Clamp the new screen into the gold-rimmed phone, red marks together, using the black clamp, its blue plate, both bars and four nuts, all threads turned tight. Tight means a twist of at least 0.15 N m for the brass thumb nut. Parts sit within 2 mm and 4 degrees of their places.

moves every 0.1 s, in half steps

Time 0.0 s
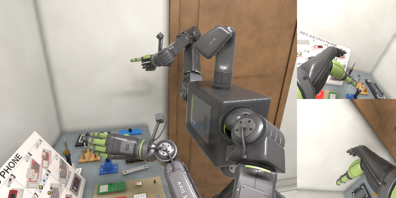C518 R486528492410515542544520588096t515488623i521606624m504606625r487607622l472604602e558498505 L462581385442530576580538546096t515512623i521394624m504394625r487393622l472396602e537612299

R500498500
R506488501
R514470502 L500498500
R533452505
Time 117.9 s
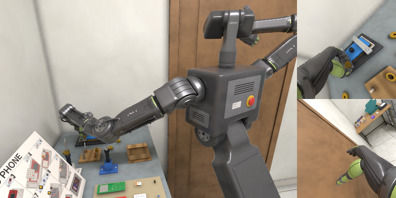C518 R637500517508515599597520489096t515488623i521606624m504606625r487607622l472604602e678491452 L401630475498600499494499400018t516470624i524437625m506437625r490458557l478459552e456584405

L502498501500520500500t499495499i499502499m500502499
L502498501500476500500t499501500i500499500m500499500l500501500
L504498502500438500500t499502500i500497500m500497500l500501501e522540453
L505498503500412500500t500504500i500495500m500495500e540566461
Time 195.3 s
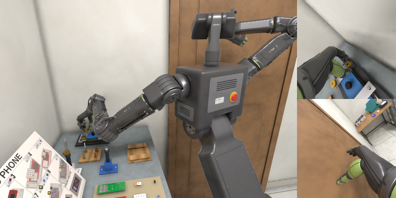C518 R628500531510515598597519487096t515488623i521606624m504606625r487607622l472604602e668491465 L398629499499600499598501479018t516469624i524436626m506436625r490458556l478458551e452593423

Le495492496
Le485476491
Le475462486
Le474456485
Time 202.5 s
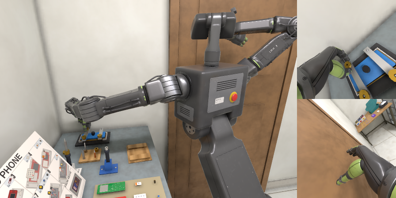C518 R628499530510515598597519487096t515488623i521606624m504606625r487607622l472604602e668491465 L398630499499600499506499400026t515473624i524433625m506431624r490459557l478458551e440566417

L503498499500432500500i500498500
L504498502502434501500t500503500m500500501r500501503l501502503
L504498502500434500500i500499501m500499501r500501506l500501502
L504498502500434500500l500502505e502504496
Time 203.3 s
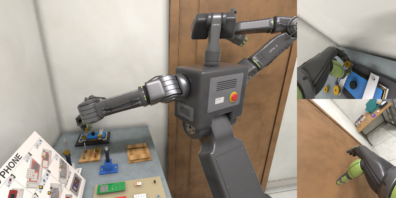C518 R628500531510515598597519487096t515488623i521606624m504606625r487607622l472604602e668491465 L399630499499600499590500457022t516470623i523433625m506433625r490460565l479461558e440567414

L502496501499440502500t501484495i499508498m499508497r500500497l501500497
L500498500500478500500t501488497r500500497l501499497
L500498500500518500500r500500497l501499498
L501496498498554499500t502489497m500505498l500500498
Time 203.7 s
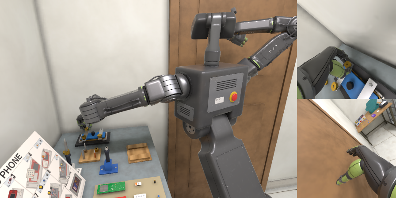C518 R628500531510515598597520487096t515488623i521606624m504606625r487607622l472604602e668491465 L399630499499600499593500462018t516468623i523435624m505435624r490460561l479460555e440569417

L501498498499578497500t501489497m501505499r500500497l500500498
L501498498501582498500t500492498i500504499m501504499l500500498e497478468
L503498499503576499500t500490497i499505499r500499497l500499498
L502498501500570500500t500488496i499506499m500506498
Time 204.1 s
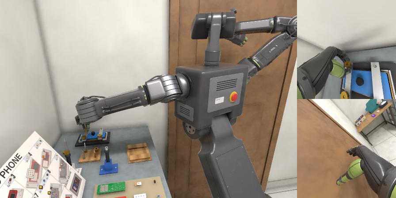C518 R628499530510515598597519487096t515488623i521606624m504606625r487607622l472604602e668491465 L399630499500600499557499418019t516468623i523435625m506434624r490459557l479460552e440565411

L502498501500568500500t500487496l500499499
L502498501500566500500t500486496i499508498m500508498r499499499l500499499
L501498503501568498500
L501498503501572498500r500499499
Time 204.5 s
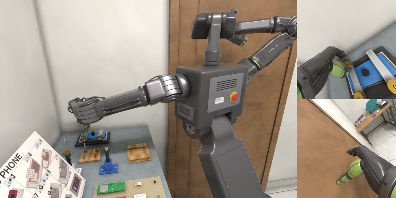C518 R628500530510515598597519487096t515488623i521606624m504606625r487607622l472604602e668491465 L398630499500600499510499401018t516469623i523435625m506435625r490458556l478458551e440566414

L503498504502574501500r500498499e500516557
L503498504502568501500t500485495
L503498504500556500500
L505498503500534500500
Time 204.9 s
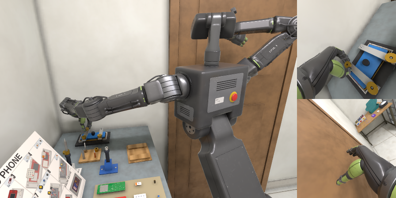C518 R628500531510515598597519487096t515488623i521606624m504606625r487607622l472604602e668491465 L398630499500600500466500406018t516469624i523436625m506436625r490457556l478458551e441569426

hold
hold
hold
L504498502499486502500t501490497i500503499m500504498
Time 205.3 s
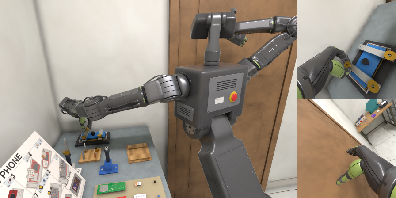C518 R628500531510515598597519487096t515488623i521606624m504606625r487607622l472604602e668491465 L398630499500600500464500407018t515469623i523436625m506436625r490457556l478458551e441569428

L504498502501468503500t500498500i500501500m500501500
L502498501501446503500t500501500i500498500m500498500
L500498500499428502500t501503500i500496500m500496500
L503498499500426500500t501503500i500496500m500496500e498474444
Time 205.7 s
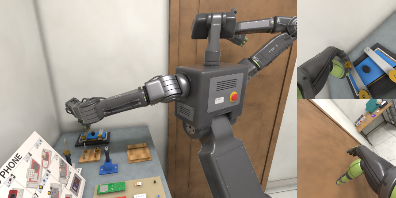C518 R628500530510515598597519487096t515488623i521606624m504606625r487607622l472604602e668491465 L398630499498600499508499400024t515473624i523433625m507433625r490457556l478458551e440568416

L503498499502432501500
L502498501502434501500t500502500r500502502l500501502
L502498501502434501500t500502500i500499500m500499500r500501504l500501503
L502496501500434500500t500502500i500498500m500499500r500502507l501503504e503510495
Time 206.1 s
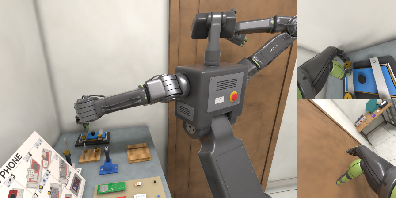C518 R628500531510515598597519487096t515488623i521606624m504606625r487607622l472604602e668490465 L399630499498600500553501415029t515475624i523431625m507431625r490458559l478460553e440564410

L502496501500430500500t500500501m499500500r500502508l501502507e506532507
L500498500500420500500t500494499i500501500m500503499r500501505l501501505
L497496501502414501500t500496500i500504500m500504500r500500503l500500503
L499496502501428503500t500496501i500509501m500504501
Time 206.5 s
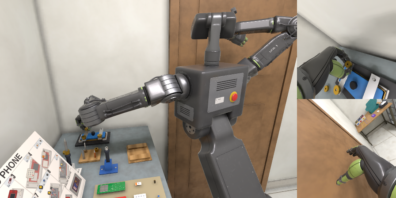C518 R628500530510515598597519487096t515488623i521606624m504606625r487607622l472604602e668491465 L399630499499600500591501458023t515472624i524433625m506433625r490460566l479461559e441570414

L501496503499454502500t500498501m500503501
L500498500500494500500t500496500i500498500m500505500
L501500498500532500500t501495499i500503499m500502499
L501500498498564499500t501489497i499507498m500504498r500500498l500499499
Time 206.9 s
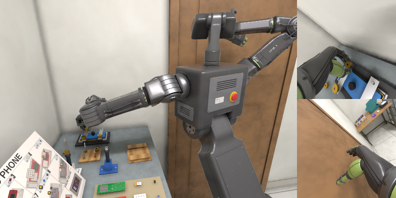C518 R628500531510515598597519487096t515488623i521606624m504606625r487607622l472604602e668491465 L398630499499600500589501454020t516471625i524435626m506436625r490460566l478461559e441571415

L503500499498582499500t501483494i499510497m500506497r500500497l501500497
L501500498500580500500t501481494i498511497m500508497r500500497l501499497e497474474
L501498498500574500500r500500497
L500498500500570500500t500483494r500500497l501499498
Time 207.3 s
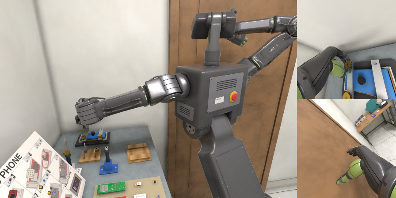C518 R628500531510515598597519487096t515488623i521606624m504606625r487607622l472604602e668490465 L398630499498600499549500413018t516469624i524436626m506436625r490459562l479460556e440566410

L500498500501568498500r500500497l500500498
L500498500501566498500
L500498500500570500500r500499497l500500498
L502498501500576500500
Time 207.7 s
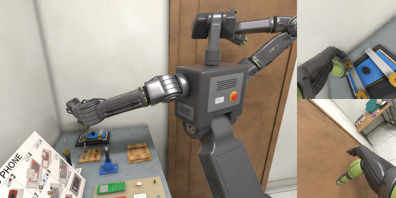C518 R628500531510515598597519487096t515488623i521606624m504606625r487607622l472604602e668490465 L398630499499600500501500400018t515469624i524436626m506436625r490459559l479460553e441569415

L502498501500574500500
L502498501500562500500r500499498l500499498
L502496501499538502500t501489497i499506498m500505498r500499499l500499499
L502498501499498502500t500498500i500501500m500501500r500500501l500500501
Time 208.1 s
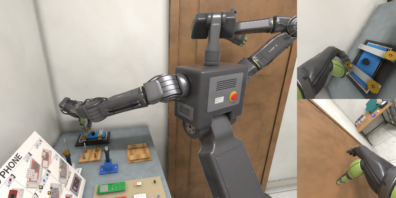C518 R628500531510515598597519487096t515488623i521606624m504606625r487607622l472604602e668490465 L398630499499600501466500406018t515470624i524437626m506437625r490458557l478459552e441571428

L502498501499462502500t500501500i500498500m500498500
L501498498499436502500t500503500i500496500m500496500e493482426
L504498497500424500500t501505500i500493500m500493500r500501501l500501501
L503498499502426501500t501505500i499494500r500500503l500500503
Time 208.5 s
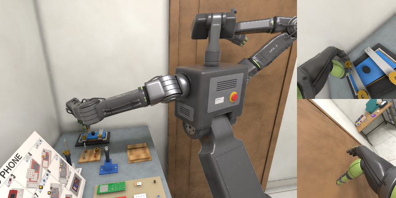C518 R628500530510515598597519487096t515488623i521606624m504606625r487607622l472604602e668491465 L398630499498600499512500401029t515474624i524430626m507431625r490459559l478460554e440568415

L504498502502432501500i499497500m500498500r500500504l500500503
L504498502501434498500r500500504l500500503
L504496502501434498500i500501500r499500503e503506488
L503496504502432501500l500500502e507526499
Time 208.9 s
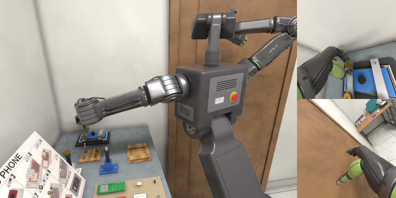C518 R628500531510515598597519487096t515488623i521606624m504606625r487607622l472604602e668491465 L399630499499600500552500415032t515476624i523429626m507430625r490459563l478460557e440566410

L502498501500426500500t500496500i500503500m500501500r500501502l501501502
L500498500500416500500t500491498i500505499m500504499r500501500l501500501
L499498502501418503500t500495500i500507499m500506500r500501502l501500501
L501496503501434503500t500497501i500506500r500500501l500500501
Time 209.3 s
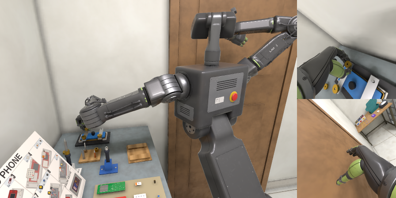C518 R628500531510515598597519487096t515488623i521606624m504606625r487607622l472604602e668490465 L399630499499600500593501463022t515471624i524434625m507434625r490460565l479461559e441572415

Lt500504501i500499500m500504501
L500498500498512499500t500498499i500501499m500501499
L501498498498548499500t501490497i499504498m500504498r500500498l500500498
L502500496500574500500t501487497i499506499m500504498r500500497l501500497
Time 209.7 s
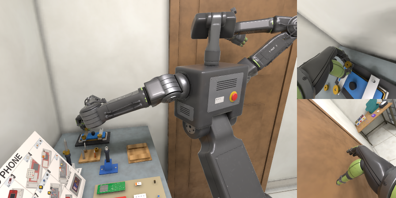C518 R628500531510515598597519487096t515488623i521606624m504606625r487607622l472604602e668490465 L399630499499600499586500449019t516470624i523435625m507436625r490460565l478461558e441572414

L503498499500582500500t500491498r500500497
L502498501500578500500t499491497m499505498r500500497l501499497
L500498500500572500500t500489496i499508497m499507497r500500497
L500498500500568500500t500487496i499508497r500500497l500500498
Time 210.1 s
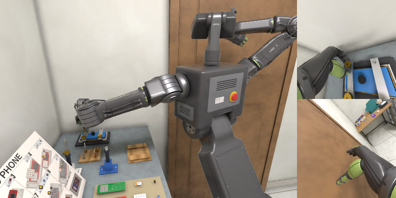C518 R628500531510515598597519487096t515488623i521606624m504606625r487607622l472604602e668490465 L398630499499600499545500411018t516469623i523435625m506436624r490460561l479460555e441569410

L500498500500568500500t500486496i499509498r500500497l500500498
L500498500500570500500i499508498l500500498
L500498500500574500500r500499498l500499498
L502498501500578500500
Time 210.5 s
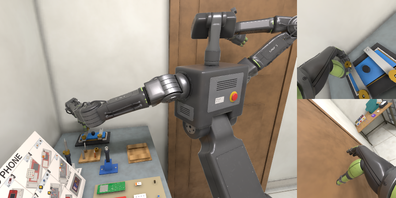C518 R628500530510515598597519487096t515488623i521606624m504606625r487607622l472604602e668490465 L398630499499600500494500400018t515469624i523436625m506436624r490460558l478459552e441571416

L501496503502570501500
L501496503502554501500t500488496i499507498m500506498r500499499l500499499
L502496501500518500500t500495498i500503499m500502499
L502498501499478502500t500501500i500499500m500499500r500501500l500501500
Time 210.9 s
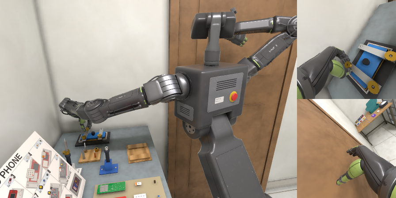C518 R628500531510515598597519487096t515488623i521606624m504606625r487607622l472604602e668490465 L398630499499600501468501405019t515471624i524436625m506436624r490459557l478458551e442573428

L503498499499448502500t500502500i500496500m500497500r500501501l500501501e496494429
L503498499499430502500t501503500i500495500m500495500
L503498499500424500500
L503496499500428500500t500503500r500500501l501500501
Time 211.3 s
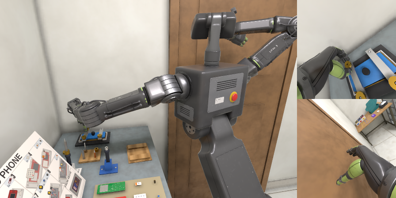C518 R628499530510515598597519487096t515488623i521606624m504606625r487607622l472604602e668491465 L398630499499600500518500402027t516474624i524431625m506432624r490460558l478459552e441570414

L504498500500430500500m500499501r500500503l500500503
L504498502502430501500t500502501i500499501m501499501r500501504e502500481
L503498504502428501500l500500503e509526495
L502498501500422500500t500499500r500500505l501501505e511540510
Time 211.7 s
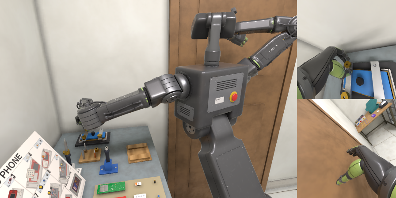C518 R628499530510515598597519487096t515488623i521606624m504606625r487607622l472604602e668491465 L399630499499600500565501424031t515476625i524430626m506430625r491461562l478460556e442571410

L500498500500414500500i500502500m500501500l501501504
L499498502502416501500t500495500i500506500m500505500
L499496502501432503500i500506499
L502496501499462502500t500496500i500507499m500505500
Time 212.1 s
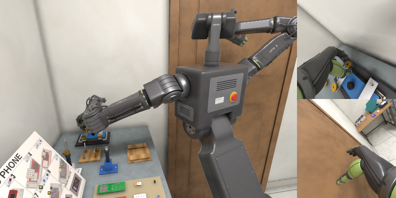C518 R628500531510515598597519487096t515488623i521606624m504606625r487607622l472604602e668491465 L399630499498600500595502468022t515471624i524435625m506434625r491460566l479461559e443578416

L502498501498502499500t500496500i500501500m500505500
L501498498498540499500t499500500m500501500
L501498498498570499500t500494498i499503499m500503498
L503500499500582500500t501488496i499507498m500505497r500500497l500500497
